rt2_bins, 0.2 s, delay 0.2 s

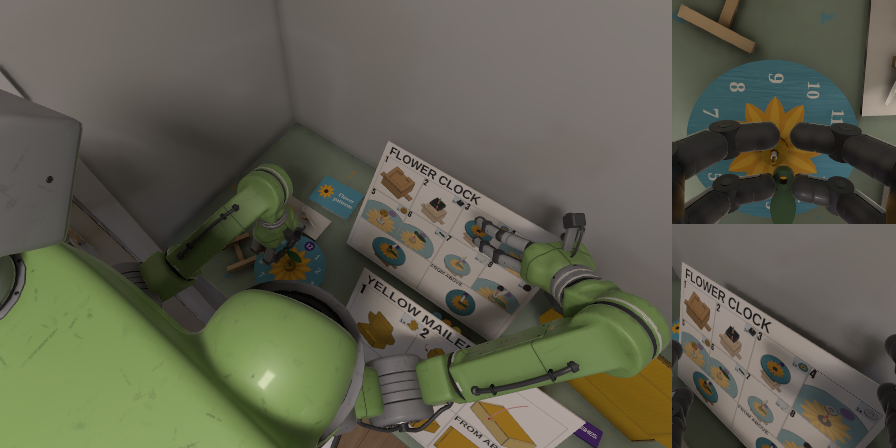R 459 -418 361, 74 35 -57, 43 -90 0, 126, tips 18 -74 147, 18 74 147, -18 74 147, -18 -74 147. L 369 27 120, 4 6 -100, 96 -29 2, 5, tips 18 11 131, 18 -10 130, -18 -13 131, -18 13 131. Base. Camera 39 -274 991, 43 21 -88, 40 -92 -2

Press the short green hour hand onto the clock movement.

0 128 128 128 128 128 128 0 128 128 128 128 128 128 128 128 128 128 128 128 128 128 123 128 128 128 244 128 128 128 128 128 128 128 129 127 128 127 127 128 128 128
